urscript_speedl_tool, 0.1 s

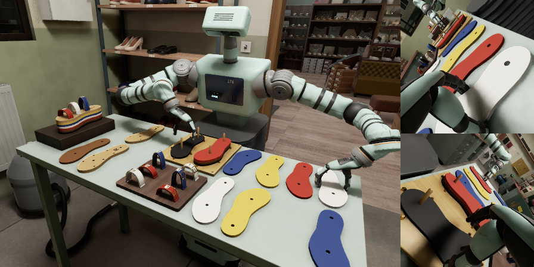R -53 408 927, -2 100 -6, 87 -1 -48, 76, tips 13 -5 104, 18 83 105, 3 85 105. L 443 462 676, -2 100 -4, 96 1 -29, 68, tips 13 1 104, 17 -79 105, 3 -79 105. Base. Camera 473, 1 40 92, 100 -3 0

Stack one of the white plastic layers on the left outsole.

speedl(in_tool([-0.135, -0.168, -0.073, 0.02, -0.01, 0.09]), a=5) # right
rq_move(0) # right
set_thumb([0.000, 0.000, 0.000]) # right
set_index([0.000, 0.000, 0.000]) # right
set_middle([0.000, -0.011, 0.001]) # right
speedl(in_tool([-0.005, -0.006, -0.064, 0.00, 0.00, 0.00]), a=5) # left
rq_move(53) # left
set_thumb([0.000, 0.000, 0.000]) # left
set_index([0.000, 0.022, -0.002]) # left
set_middle([0.000, 0.000, 0.000]) # left
set_base([0.000, 0.000, 0.00])
